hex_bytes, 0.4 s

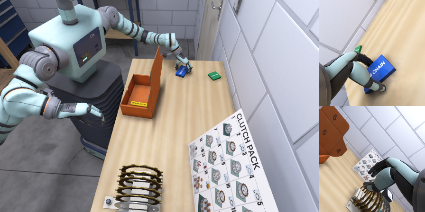R -213 477 332, 37 93 2, 93 -37 4, 26, tips 13 20 104, 18 59 105, 4 59 105. L 135 729 892, 0 100 0, -90 0 43, 67, tips 13 1 105, 18 -78 105, 3 -80 106. Base. Camera 745, -1 77 64, 100 1 0

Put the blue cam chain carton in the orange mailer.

800800800800800800AE680080080080080080080080080080180080780080080050C8017CB8007FF8487FF801846800800800800
